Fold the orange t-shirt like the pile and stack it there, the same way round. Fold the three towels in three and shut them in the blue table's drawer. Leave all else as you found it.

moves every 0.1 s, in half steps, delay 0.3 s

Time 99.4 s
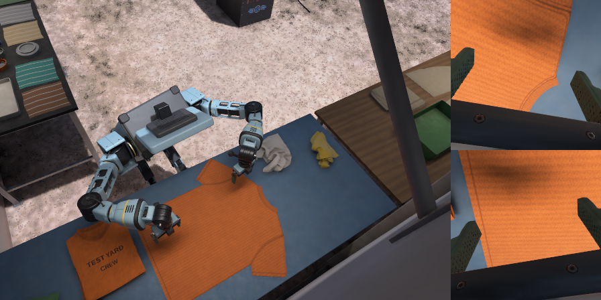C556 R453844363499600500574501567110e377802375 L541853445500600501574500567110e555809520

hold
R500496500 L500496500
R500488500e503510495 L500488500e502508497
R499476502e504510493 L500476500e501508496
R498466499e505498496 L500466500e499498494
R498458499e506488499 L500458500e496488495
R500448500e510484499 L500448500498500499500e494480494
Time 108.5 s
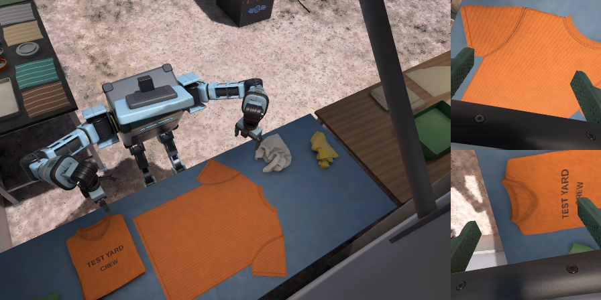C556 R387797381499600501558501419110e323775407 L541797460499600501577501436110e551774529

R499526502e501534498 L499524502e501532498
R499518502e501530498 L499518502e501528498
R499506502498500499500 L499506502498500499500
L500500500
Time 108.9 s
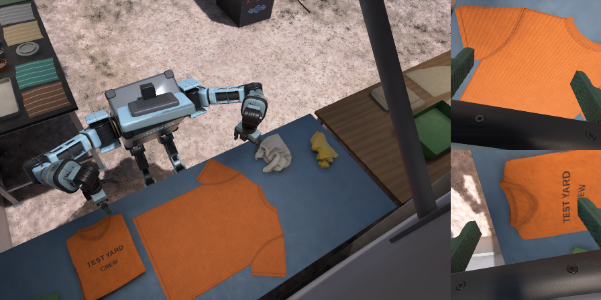C556 R387804382500600500558500419110e322782406 L541804461500600500577500436110e551782529

hold
hold
R501502498
R501502498500498500460 L498502499500500500460
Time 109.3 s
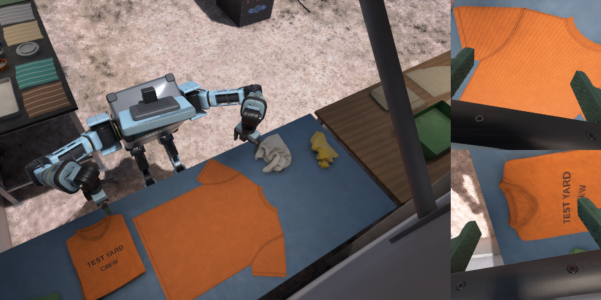C556 R387805382500600499558499419110e322786406 L541805461500600499577499436110e551785529

R504508501500488500460 L492508502500502500460
R509516501500476500460 L483516503500504500460
R516526501500464500460 L472526506502504501461
R521532502500452500472 L465532506502506501500
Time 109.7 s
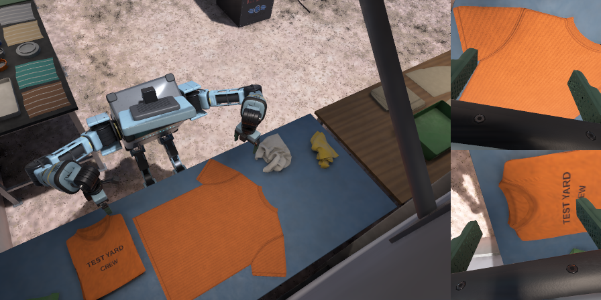C556 R387806382500600499560499420100e322786406 L540806461500600499577499436096e551785529

R521536502500446500500 L462536506500508500500
R519536503500446500500 L462536506500508500500
R519536503500448500500 L462536506500508500500
R518536502500448500500e506508494 L464536507502508501500
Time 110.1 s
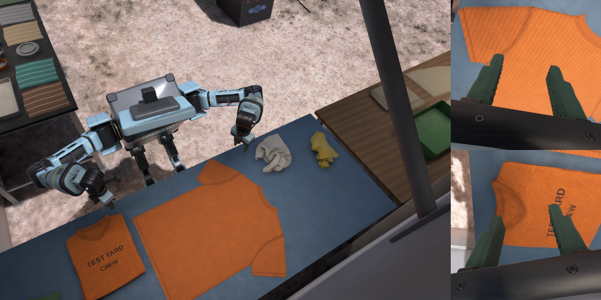C556 R391811382500600499581499441050e323788405 L534811462500600500574500433049e552787530

R518538502500446500500e505506496 L467536507502506501500
R518538502500446500500 L468536508500506500500
R515538503500446500500 L468538508499508502500
R515536503500446500500 L470538509499508502500
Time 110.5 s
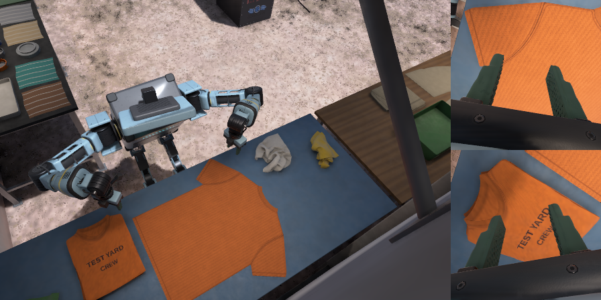C556 R395819383500600500598500478050e325791403 L526819463500600500570500429049e553790531

R515536503500448500500 L472538510500508500500e501504503
R514536504500448500500 L472536510502508501500
R511538505500446500500 L475536510502506501500
R511538505500446500500 L476540511500506500500
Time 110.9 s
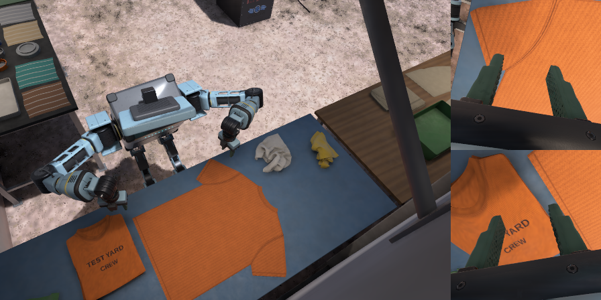C556 R399828384500600500597500524050e326795401 L518829465500600500566500425049e554793531

R511538505498446499500 L478538512500506500500
R511538505498446499500e501508498 L478538512500506500500
R509540504500448500500 L479538510500504500500
R509538504500448500500 L481540511500504500500
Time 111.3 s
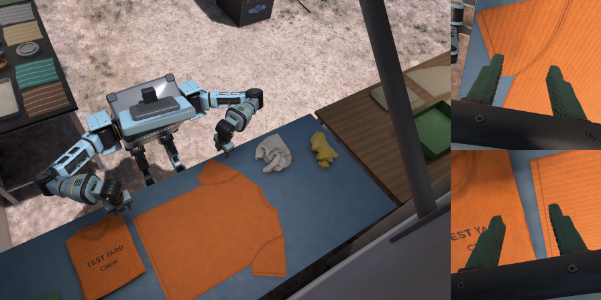C556 R401835385500600500583500556050e327797400 L514836467500600500562500422049e554795531

R509540504500446500500 L481540511500506500500
R508540505500446500500 L481538511
R508540505500448500500 L481538511499504502500
R508540503500448500500 L481540511499506502500
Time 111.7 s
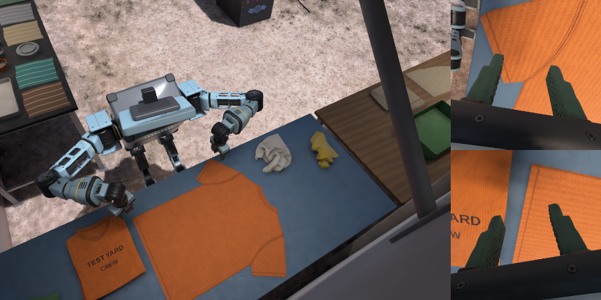C556 R403844386500600500554500584050e328800400 L509844470500600500559500420049e555798531

R508540503498446499500 L483540511500506500500e501508498
R507540504498446499500 L483540511
R507540504500448500500e504506498 L483540511500504500500
R507540504500448500500e504508498 L485542512500506500500
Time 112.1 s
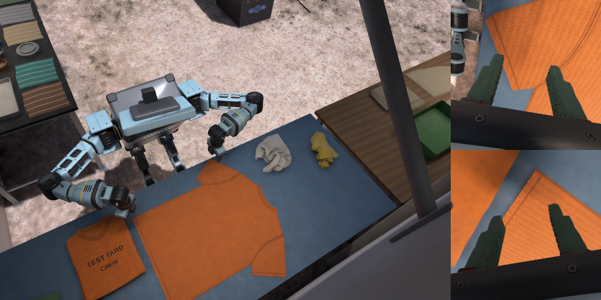C556 R405853387500600500516500599050e329804399 L505853472500600500556500417049e555802531

R506540502500446500500 L486542510500506500500
R505542503500448500500 L488538511500504500500
R503532502498458499500 L489530509
R502522504500470500500 L493524507500502500500
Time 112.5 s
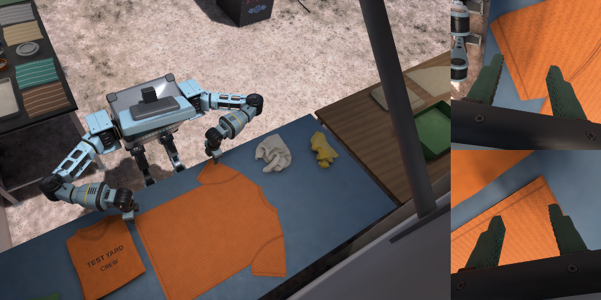C556 R406863388500600500471500596050e330808398 L501863475500600500553500415049e555806530

R502512501500484500500
hold
R500500500 L500500500
hold
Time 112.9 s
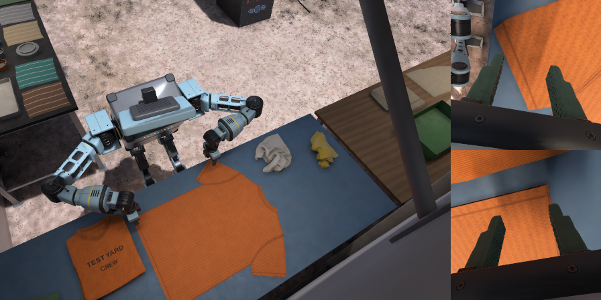C556 R407868388500600500449500586050e330810398 L499868477500600500552500414049e555808529

R500502500 L500502500
R500510500 L501512503
R500524500 L501524503
R502538501 L501538506
R502548501 L501546506
R502542501 L501542506
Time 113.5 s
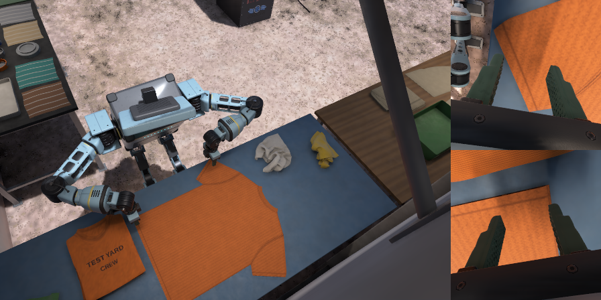C556 R407869388500600500449500586050e330811398 L499869477500600500552500414049e555809529

R502530501 L501530503
R500516500 L501516503
hold
hold
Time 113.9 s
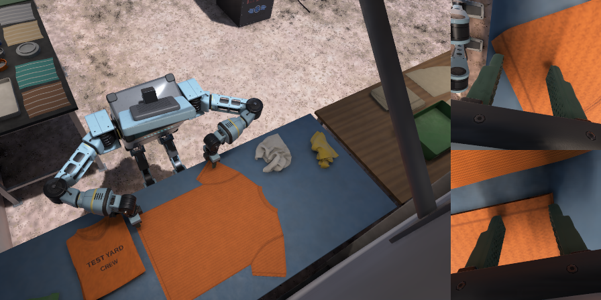C556 R407878389500600500449500586050e331814398 L500878478500600500551500414049e555813530

hold
R500504500e503496499 L500504500
R501506498e504492498 L500506500
R501504498e503500499 L500506500
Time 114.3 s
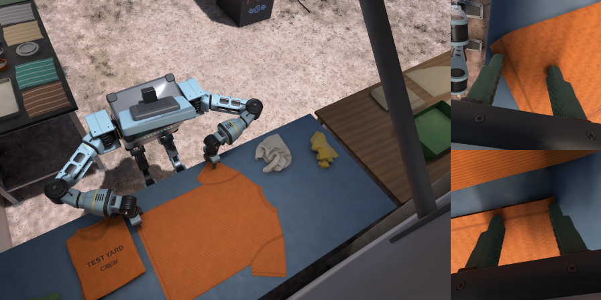C556 R407880389500600500449500586050e331815398 L500880478500600500552500414049e555814530

Re500502500
hold
R499502502 L500500500
hold
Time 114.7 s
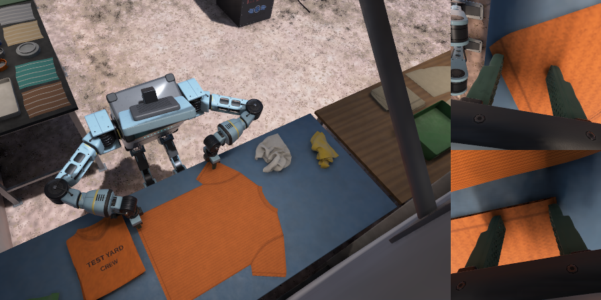C556 R408881389500600500449500586050e331815397 L500881478500600500552500414049e555815530

hold
R500504500 L500504500
R500506500 L500506500
hold
hold
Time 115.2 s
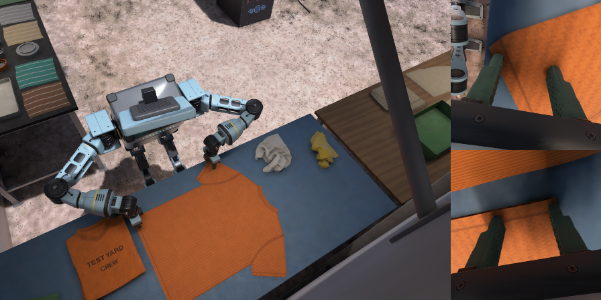C556 R407881389500600500449500586050e331814397 L500881478500600500552500414049e555815530

hold
R500502500500500500497 L500502500500500500497
R500502500500500500496 L500502500500500500508
L500502500500500500497
R500502500500500500497
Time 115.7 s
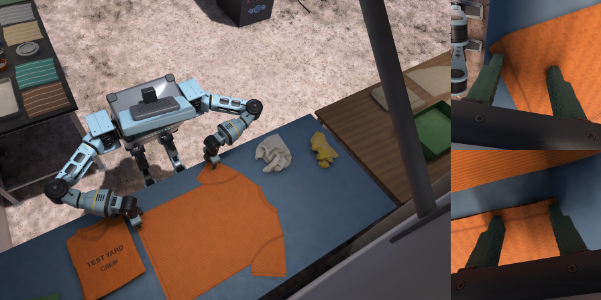C556 R407881389500600500449500586050e331815397 L500881478500600500552500414049e555815530

L500502500500500500497
R500502500500500500497
L500502500500500500497
R500502500502500501497
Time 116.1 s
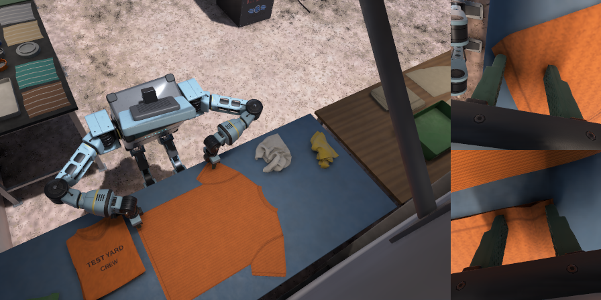C556 R408881389501600500449501586044e331815397 L500881478500600500552500414044e555815530

L500502500500500500497
R500502500500500500497
L500502500500500500497
R498502499500500500497
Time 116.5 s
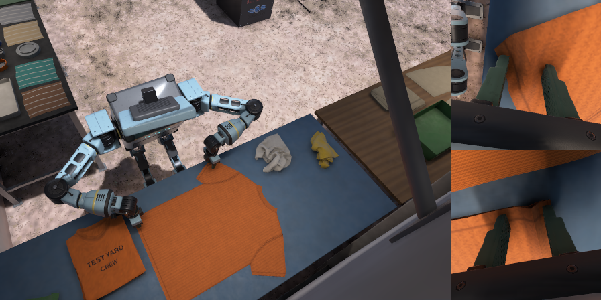C556 R408881389500600500449500586038e331815397 L500881478500600500552500414038e555815530

L500502500500500500497
R500502500500500500497
L500502500500500500497
R500502500500500500497
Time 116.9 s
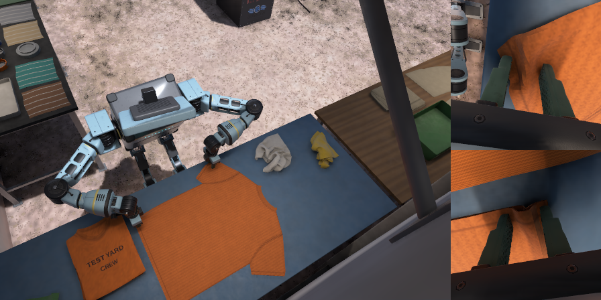C556 R408881389500600500449500586032e331815397 L500881478500600500552500414032e555815530

L500502500500500500497
R500502500502500501497
L500502500500500500497
R500502500500500500497
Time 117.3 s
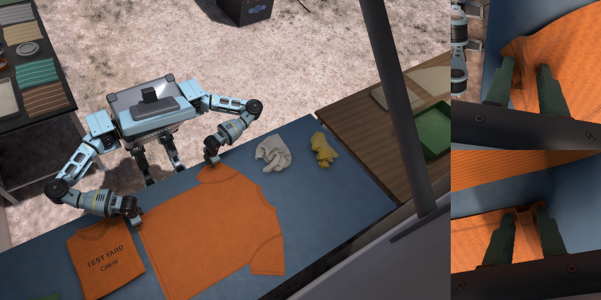C556 R408881389501600500449501586026e331815397 L500881478500600500552500414027e555815530

L500502500500500500497
R500502500500500500497
L500504500500500500497
R500502500500500500497
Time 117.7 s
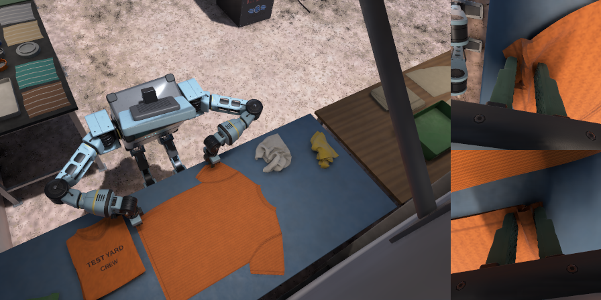C556 R408881389500600500449500586021e331815397 L500881478500600500552500414021e555815530

L500502500500500500497
R500502500500500500497
L500502500500500500497
R500502500500500500497
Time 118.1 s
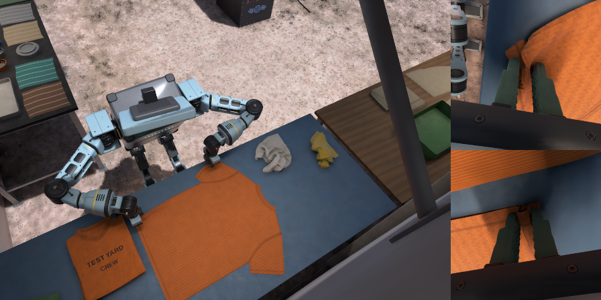C556 R408881389500600500449500586015e331815397 L500881478500600500552500414015e555815530

L500504500500500500497
R498502499500500500497
L499502502502500501497
hold
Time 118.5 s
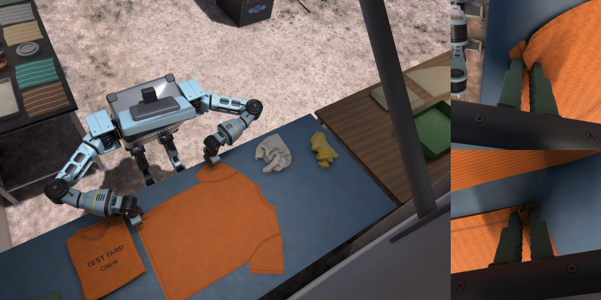C556 R408881389500600500449501586010e331815397 L500881478500600500552500414010e555815530

hold
hold
hold
L500502500500500500508
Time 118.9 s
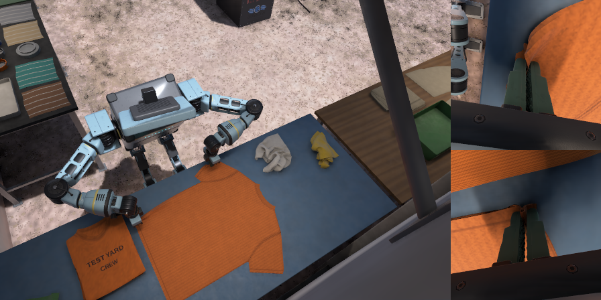C556 R407881389500600500449501586005e331815397 L500881478500600501552501414003e555815530

hold
L500504500500500500508
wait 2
R501496498502500501497 L501490498500500500504e502488501
R502490497 L503474495e502480501
R503482495 L508456488e502474501
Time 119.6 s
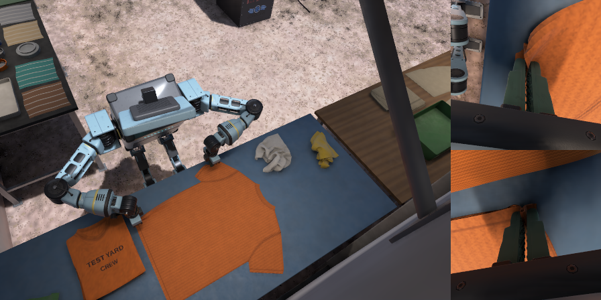C556 R407881389500600500449501586005e331815397 L500881478500600500552500414004e555815530

R503476495500500500504 L510442485
R504474493 L512438479
R505476492 L514440476
R508476488 L517444470
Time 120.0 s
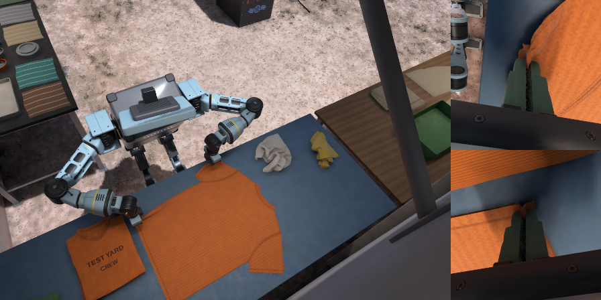C556 R408879388500600500449500586003e332814397 L501874476500600500552500414003e556812530

R509476487 L518446469
R509478487 L519448467
R507480486 L521448464
R508482484e504498498 L523452462e493474481
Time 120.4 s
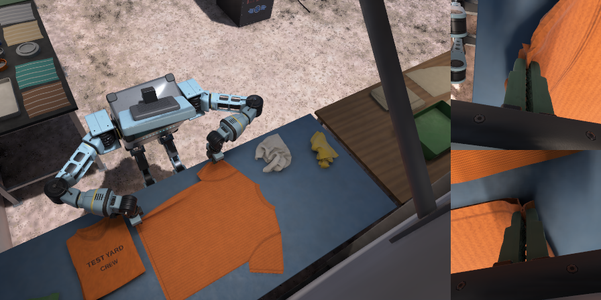C556 R409873386500600500449500586004e333812397 L504861471500600500552500414003e555806529

R508482484e507492497 L522454459
R509484482e513488494 L523456458
R511484483 L527458455
R511484483 L528462454e492482476
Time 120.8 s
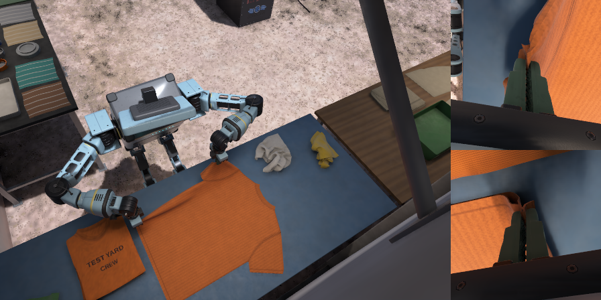C556 R411869383500600500449500586004e335811396 L509850463500600501552501414003e554801526

R510482481 L527464451e490478472
R512488479 L527470451e489486469
R513492480 L530474448e489490469
R512492479 L532476447e487490465
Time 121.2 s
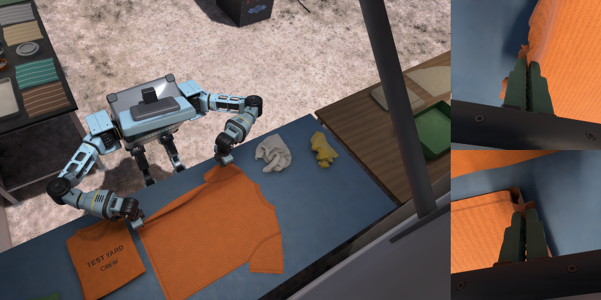C556 R413865379500600500449500586004e337808395 L515842453500600501552501414003e553797520

R513490477 L531478449e486486467
R509494482 L523488458e487490470
R508496488 L518492469e492498480
R504498493 L511496483
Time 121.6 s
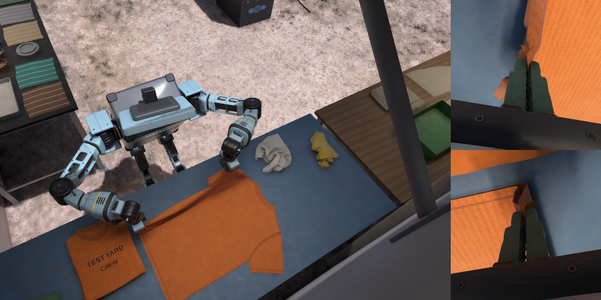C556 R416863374500600500449500586004e342807394 L522835440500600501552501414003e550794511

L503498495
hold
hold
hold
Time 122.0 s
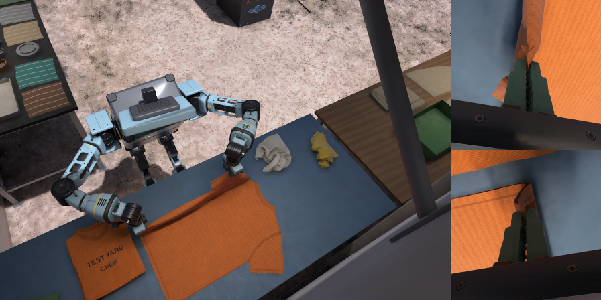C556 R418862372500600500449500586004e343807393 L525834436500600500552500414003e548793508

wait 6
L501502498
R499508502505500503500 L503510495502500501500
R498518503513500506500 L507522490503502502500
R499526504518500509500 L512538479505502503500
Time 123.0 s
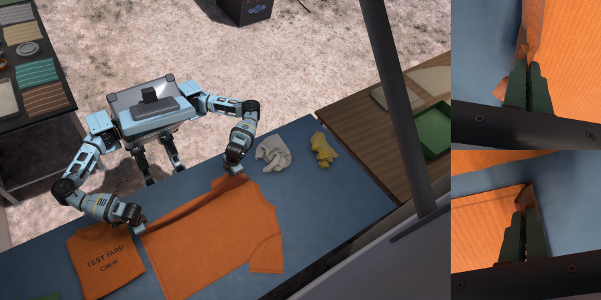C556 R417862372500600500449500586004e343807393 L525834436500600500552500414003e548793508

R501526503521500512500 L517546470505500503500
R501522498519500510500 L520548465505500503500
R502516497515500510500 L521546464505500503500
R502512494512500508500 L523546462504500501500
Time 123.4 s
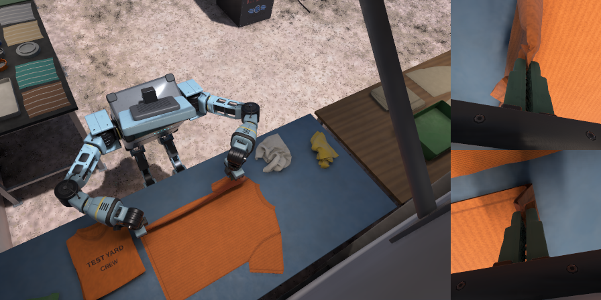C556 R417867372493599512449486585004e348809392 L527842432498600504551505414003e547797504

R504512493512500508500 L521546461504500501500
R504514493513500509500 L521546461503500502500e479516462
R503514492513500509500 L521548464503500502500e478518464
R503512492513500506500 L521548464503500502500e475522462
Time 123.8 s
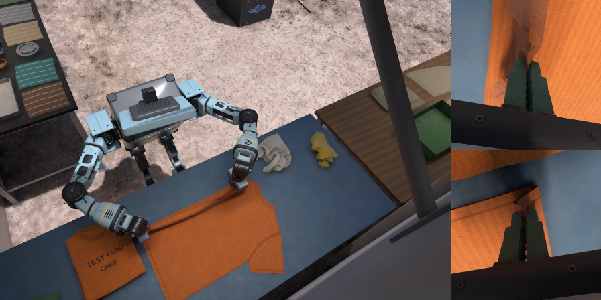C556 R418870371488597521451476583004e353811391 L531851425496600507551508414003e545801498

R505510492513500506500 L520550465503500502500e471522457
R505512492512500508500 L520550465504500501500e466528454
R505512492512500508500 L520550465504500501500e460530452
R504512491512500508500 L519552464505500503500e447530446
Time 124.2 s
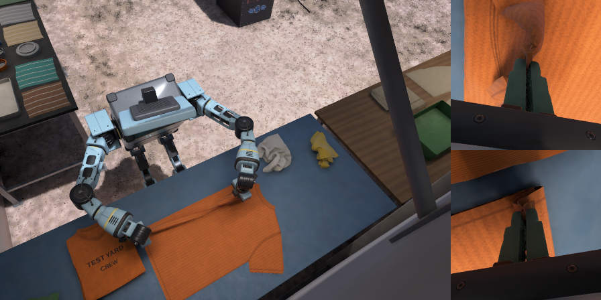C556 R419873370482594531452465580004e360813391 L536861417493599511551512415003e540805490

R507508490513500506500 L520546465503500502500
R504510493510500507500 L516540472
R503508495507498504500 L510528481503500499500
L505516492
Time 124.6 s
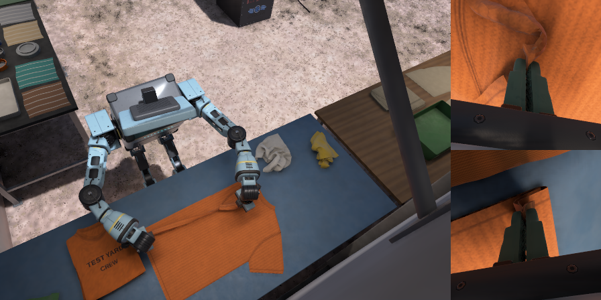C556 R420875368477589539455455577004e369815391 L541872409491599514550517415003e531811479

hold
R500500500 L503500499
hold
hold
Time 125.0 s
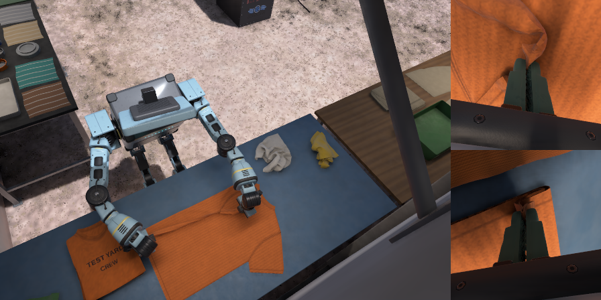C556 R420876367474587543455450574004e375817392 L543877406491598516550518416003e518816468

hold
hold
R501498498500502500527 L502498497496500499527
R502498494498500499500 L504498493492500497500
R508498488495500497500 L509498487490500493500
